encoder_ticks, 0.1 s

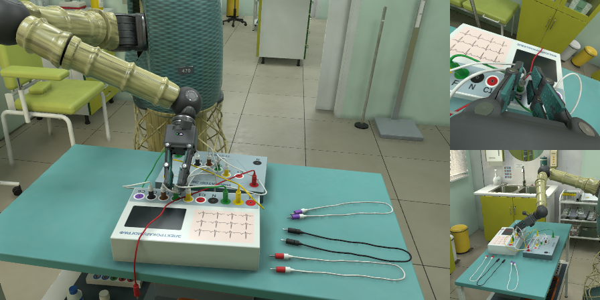R joints 110 34 57 121 40 83 118, 774 -128 123, 77 -27 -58, -33 -94 0, 19. Torso joints 589. Camera 1601 -225 664, -85 23 -48, 25 97 2
3295,2434,2699,3429,2498,2997,3390,19,589

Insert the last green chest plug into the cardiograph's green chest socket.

3311,2436,2708,3458,2515,3012,3390,19,589
